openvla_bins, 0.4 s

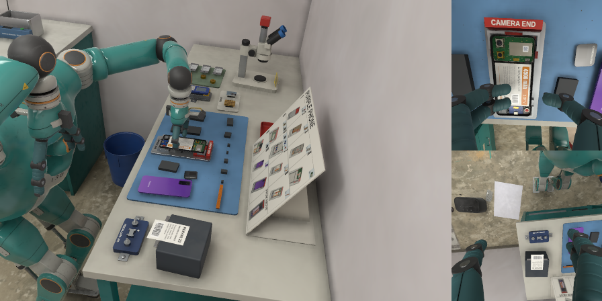R -345 29 750, -9 79 61, 15 -59 79, 126, tips 0 -75 146, 12 74 147, -12 74 147. L -157 -30 1218, -9 79 61, -11 60 -79, 44, tips 0 31 129, 12 -30 131, -12 -30 131. Base. Camera 782, 9 -79 -60

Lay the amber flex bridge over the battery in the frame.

128 128 128 128 128 128 255 128 128 128 128 128 128 128 128 128 142 141 113 133 100 107 40 128 118 128 128 138 128 128 138 128 128 128 128
